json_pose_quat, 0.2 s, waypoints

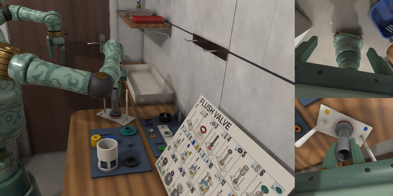R 479 -301 123, 1 0 -100, -71 70 0, 27. L 456 162 201, 0 0 -100, 0 -100 0, 110. Base. Camera -232 -1150 594, 68 61 -40, 68 -73 3
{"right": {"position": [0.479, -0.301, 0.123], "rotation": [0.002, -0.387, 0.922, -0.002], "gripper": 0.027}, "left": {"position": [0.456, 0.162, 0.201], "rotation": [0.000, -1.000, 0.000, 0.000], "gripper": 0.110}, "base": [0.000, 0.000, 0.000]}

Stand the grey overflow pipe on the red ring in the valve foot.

{"right": {"position": [0.479, -0.301, 0.121], "rotation": [0.002, -0.386, 0.922, -0.001], "gripper": 0.021}}
